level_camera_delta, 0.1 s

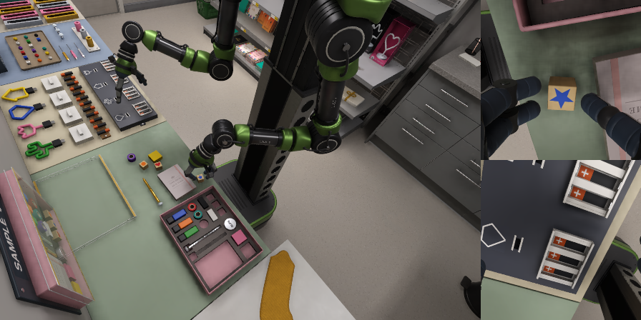R -342 772 869, 0 100 0, 45 0 89, 126, tips 0 -75 146, 12 74 147, -12 74 147. L -17 847 523, 0 100 1, -92 1 -40, 34, tips 0 26 145, 12 -25 146, -12 -25 146. Base. Camera 1730, 13 80 58, 99 -16 0

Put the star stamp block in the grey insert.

Rt500500500i500500500m500500500 L500505501500500500501t500500500i500500500m500500500
